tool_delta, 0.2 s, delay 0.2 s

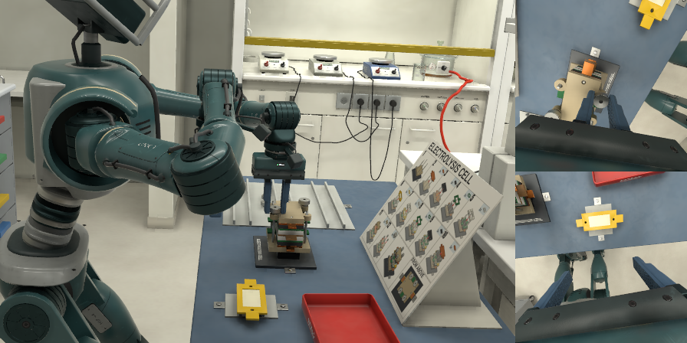R -62 402 1147, -1 100 0, 16 0 -99, 110. L 66 496 1377, -1 100 0, -99 -1 -13, 25. Base. Camera 619, 2 29 96, 100 -5 0

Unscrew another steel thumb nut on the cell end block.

R501500500 L501497500501500500515 B500500500
